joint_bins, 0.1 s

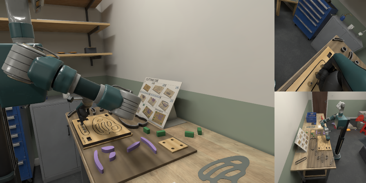R joints 60 14 -93 117 61 -58 -2, 259 184 70, 0 -1 -100, -25 97 -1, 0, tips 21 44 80, 17 49 125, 6 43 74, -10 40 66, -22 39 60. Torso joints 818. Base. Camera 108 -782 416, 46 87 -19, 88 -48 -5

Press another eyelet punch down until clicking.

127 123 128 123 128 128 128 0 128 128 128 128 128 128 128 128 128 128 128 128 128 128 128 128 128 128 128
